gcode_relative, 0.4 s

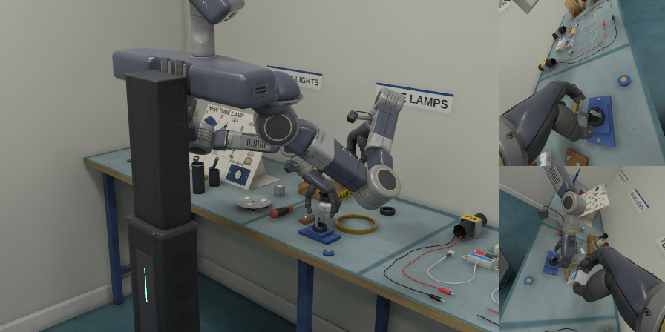R 505 -140 288, 0 0 -100, 32 95 0, 22, tips 15 28 124, 23 65 125, 6 65 125, -10 43 56, -22 42 50. L 501 -5 89, 0 0 -100, -46 89 0, 59, tips 15 -10 125, 24 -84 125, 6 -84 125, -10 -40 65, -22 -40 59. Base. Camera -927 -1222 858, 64 70 -31, 74 -68 0

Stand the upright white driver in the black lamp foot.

T1 G91 G1 X-3.8 Y58.1 Z-55.8 A0.1 B0.2 C7.7 S7.4
T2 G91 G1 X13.5 Y26.8 Z35.7 A0.1 B-0.2 C4.8 S48.1
T2 M100 (thumb) 0.1 -0.9 0.0
T2 M100 (index) -0.1 1.0 0.0
T2 M100 (middle) 0.0 0.8 0.0
T2 M100 (ring) 1.1 -0.6 -0.4
